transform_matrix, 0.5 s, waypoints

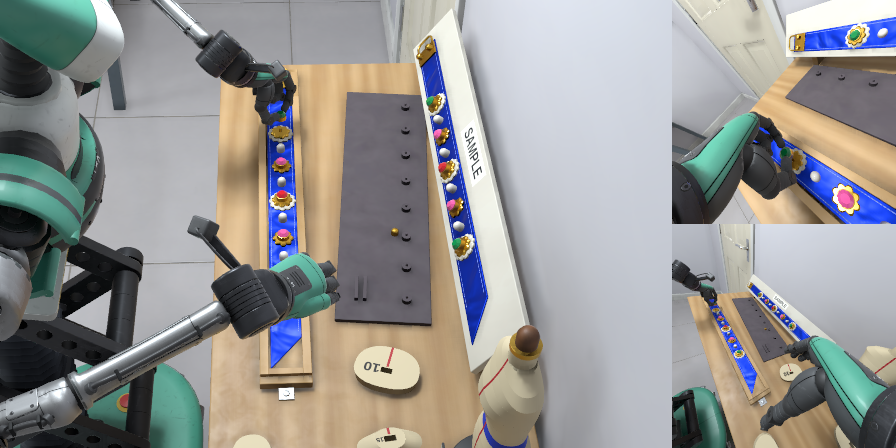R 391 -242 276, -21 37 -91, 80 60 6, 96, tips 15 -12 123, 21 106 124, 4 106 125, -13 107 122, -28 104 102. L 402 378 60, 16 -11 -98, -54 -84 0, 8, tips 18 -31 107, 18 -61 108, 6 -45 63, -10 -42 56, -22 -42 51. Base. Camera 394 -1116 1305, 6 70 -71, 100 -6 2
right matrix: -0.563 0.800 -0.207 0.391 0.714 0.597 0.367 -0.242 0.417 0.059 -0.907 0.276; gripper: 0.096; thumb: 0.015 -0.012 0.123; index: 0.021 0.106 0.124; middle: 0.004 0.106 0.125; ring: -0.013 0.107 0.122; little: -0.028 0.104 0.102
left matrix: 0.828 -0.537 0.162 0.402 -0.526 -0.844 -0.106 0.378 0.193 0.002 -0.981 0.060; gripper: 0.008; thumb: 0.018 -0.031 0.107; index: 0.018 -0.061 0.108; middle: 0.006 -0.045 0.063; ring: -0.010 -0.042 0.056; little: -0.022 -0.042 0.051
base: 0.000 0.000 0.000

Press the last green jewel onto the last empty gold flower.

right matrix: -0.563 0.800 -0.207 0.391 0.714 0.597 0.367 -0.241 0.418 0.058 -0.907 0.277
left matrix: 0.830 -0.534 0.162 0.401 -0.524 -0.845 -0.106 0.378 0.194 0.003 -0.981 0.048; gripper: 0.000; thumb: 0.018 -0.037 0.103; index: 0.020 -0.053 0.104; middle: 0.006 -0.045 0.062; ring: -0.011 -0.042 0.057; little: -0.021 -0.041 0.051
base: 0.000 0.000 0.001
